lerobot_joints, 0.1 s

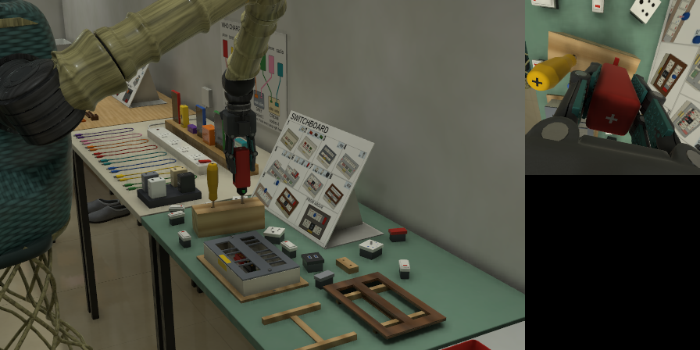R joints 119 14 42 104 -65 -48 0, 701 10 185, 0 1 -100, 93 -37 0, 42. Torso joints 831. Base. Camera -431 -1473 789, 60 73 -32, 77 -64 -2
{"j1.pos": 119.0, "j2.pos": 13.7, "j3.pos": 42.4, "j4.pos": 103.8, "j5.pos": -64.6, "j6.pos": -48.0, "j7.pos": -0.4, "grip.pos": 37, "t1.pos": 831.3, "forward.pos": 0.0, "left.pos": 0.0, "turn_left.pos": 0.0}

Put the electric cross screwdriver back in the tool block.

{"j1.pos": 118.7, "j2.pos": 13.8, "j3.pos": 42.5, "j4.pos": 103.6, "j5.pos": -64.3, "j6.pos": -48.0, "j7.pos": -0.7, "grip.pos": 27, "t1.pos": 831.4, "forward.pos": 0.0, "left.pos": 0.0, "turn_left.pos": 0.0}
